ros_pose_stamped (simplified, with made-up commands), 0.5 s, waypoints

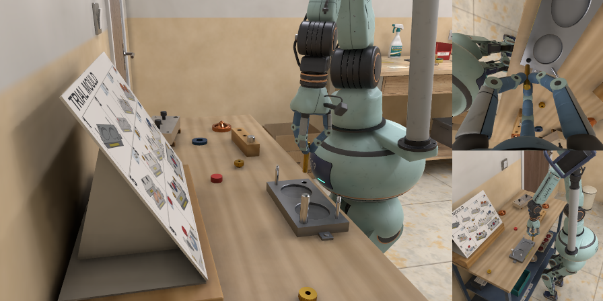R 195 206 112, 1 0 -100, 98 -18 1, 5, tips 0 -11 146, 8 5 146, -10 6 145. Base. Camera 554 994 428, -19 -91 -36, -98 20 0
pose: {position: {x: 0.1947, y: 0.2061, z: 0.1124}, orientation: {x: 0.768, y: 0.641, z: 0.001, w: 0.003}}
gripper: {position: 0.0052}
thumb: {thumb_x: 0.0000, thumb_y: -0.0110, thumb_z: 0.1456}
index: {index_x: 0.0079, index_y: 0.0048, index_z: 0.1457}
middle: {middle_x: -0.0098, middle_y: 0.0061, middle_z: 0.1454}
base: {forward: 0.0000, left: 0.0000, turn_left: 0.000}

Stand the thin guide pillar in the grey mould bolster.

pose: {position: {x: 0.1933, y: 0.2121, z: 0.0961}, orientation: {x: 0.769, y: 0.640, z: 0.001, w: 0.002}}
gripper: {position: 0.0155}
thumb: {thumb_x: 0.0000, thumb_y: 0.0096, thumb_z: 0.1329}
index: {index_x: -0.0179, index_y: -0.0101, index_z: 0.1249}
middle: {middle_x: 0.0149, middle_y: -0.0089, middle_z: 0.1257}
base: {forward: -0.0001, left: 0.0000, turn_left: 0.000}
